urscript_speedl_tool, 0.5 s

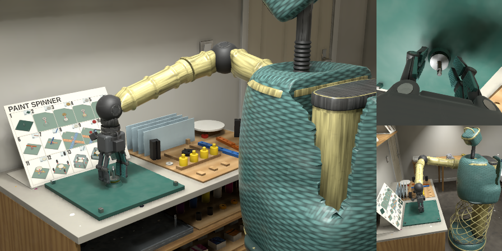R -258 678 1659, 0 100 0, 71 0 70, 60. Base. Camera 731, 0 29 96, 100 1 0

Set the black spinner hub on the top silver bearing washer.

speedl(in_tool([0.002, 0.020, -0.111, 0.00, 0.00, 0.00]), a=5)
rq_move(87)
set_base([0.000, 0.000, 0.000])
